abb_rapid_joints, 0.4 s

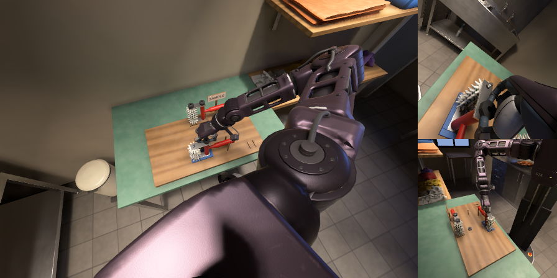R joints 74 79 -118 123 66 -20 -9, 332 -220 149, 0 -1 -100, 54 84 -1, 12, tips 14 22 91, 15 56 91, 5 38 53, -9 35 47, -18 35 43. Torso joints 809. Base. Head -39 62. Camera 100 -44 711, 37 -30 -88, -64 -77 0
MoveAbsJ [74.1,79.0,-118.0,122.8,66.0,-20.2,-8.6], vmax, fine, tool0;
g_MoveTo 12.4;
Set_thumb [13.5,21.8,90.6];
Set_index [15.1,55.6,91.3];
Set_middle [5.5,38.0,52.8];
Set_ring [-8.8,34.7,47.4];
Set_little [-18.4,34.9,42.8];
Set_torso [808.6];
Set_base [0.0,0.0,0.0];
Set_head [-39.4,61.6];

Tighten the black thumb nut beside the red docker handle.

MoveAbsJ [43.4,79.9,-90.3,133.2,13.8,-39.7,61.1], vmax, fine, tool0;
g_MoveTo 0.0;
Set_thumb [15.7,30.5,87.1];
Set_index [16.5,45.4,87.0];
Set_middle [5.5,38.0,52.7];
Set_ring [-8.8,35.7,46.4];
Set_little [-18.1,34.9,42.6];
Set_torso [807.7];
